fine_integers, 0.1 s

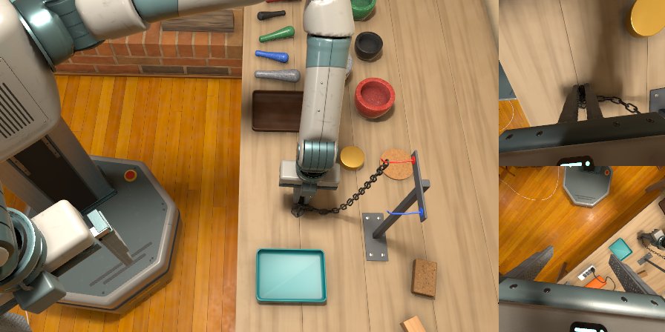R 523 13 1290, 0 0 -100, 0 100 0, 128. L 493 480 792, 0 0 -100, 66 75 0, 14. Camera 724 117 1862, -32 27 -91, 61 79 1
52260,1340,128995,-30,-31400,27,12800,49302,47980,79200,-11144,-29365,19,1402

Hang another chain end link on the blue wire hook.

52256,1357,128995,-28,-31409,14,12800,49228,47974,79166,-11135,-29357,22,0
